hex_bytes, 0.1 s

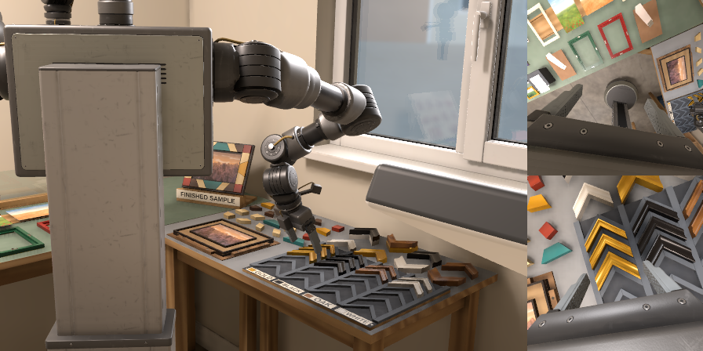R 122 569 1587, 35 90 26, 58 0 -81, 95. L -550 122 1697, 0 100 0, 100 0 8, 110. Base. Camera 619, 0 23 97, 100 -2 0

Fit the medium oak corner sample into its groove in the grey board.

8E580284D73E76CA22236800800800800800800000800800800
